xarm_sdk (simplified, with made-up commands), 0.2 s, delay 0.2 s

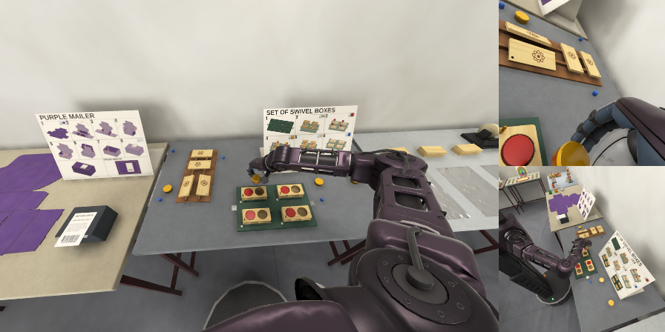R 503 -191 102, 1 0 -100, 90 43 1, 31, tips 13 15 104, 20 59 105, 5 59 105, -9 36 47, -18 35 43. Base. Camera 124 -29 645, 62 -22 -75, -33 -94 0
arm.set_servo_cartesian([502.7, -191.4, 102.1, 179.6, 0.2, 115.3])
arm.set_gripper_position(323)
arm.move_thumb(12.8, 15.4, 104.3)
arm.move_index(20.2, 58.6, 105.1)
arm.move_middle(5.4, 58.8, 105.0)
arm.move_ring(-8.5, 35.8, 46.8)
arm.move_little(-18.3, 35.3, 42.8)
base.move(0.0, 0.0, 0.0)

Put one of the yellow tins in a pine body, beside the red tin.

arm.set_servo_cartesian([465.0, -215.5, 84.8, 179.7, 0.0, 120.0])
arm.set_gripper_position(166)
arm.move_thumb(13.8, 29.4, 101.3)
arm.move_index(19.2, 51.6, 103.7)
arm.move_middle(5.4, 51.8, 103.0)
arm.move_ring(-9.0, 35.2, 47.2)
arm.move_little(-18.0, 35.3, 42.9)
base.move(-0.1, 0.0, 0.0)
